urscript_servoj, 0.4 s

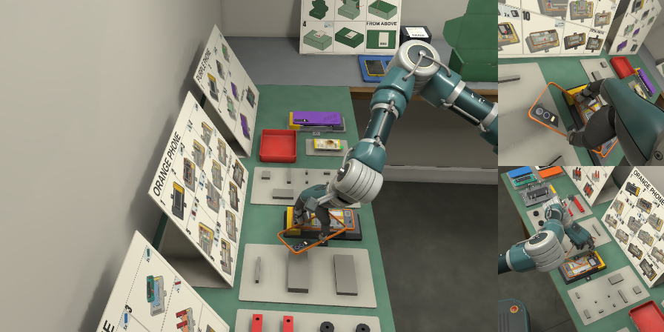R joints 116 14 -115 106 79 -88 127, 519 8 59, 0 0 -100, 78 -62 0, 57, tips 15 12 124, 24 83 125, 6 85 125, -10 43 56, -22 41 51. Torso joints 559. Base. Camera 379 825 833, 27 -76 -59, -94 -33 -2
servoj([2.0218, 0.2433, -2.0091, 1.8481, 1.3821, -1.5406, 2.2248])
rq_move(103)
set_thumb([0.015, 0.012, 0.124])
set_index([0.024, 0.083, 0.125])
set_middle([0.006, 0.085, 0.125])
set_ring([-0.010, 0.043, 0.056])
set_little([-0.022, 0.041, 0.051])
set_torso([0.559])
set_base([0.000, 0.000, 0.0000])

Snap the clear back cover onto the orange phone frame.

servoj([2.0170, 0.2731, -2.0426, 1.7794, 1.5786, -1.7229, 2.5551])
rq_move(142)
set_thumb([0.016, 0.027, 0.123])
set_index([0.023, 0.076, 0.125])
set_middle([0.006, 0.077, 0.124])
set_little([-0.021, 0.041, 0.051])
set_torso([0.558])
set_base([0.000, 0.000, -0.0002])
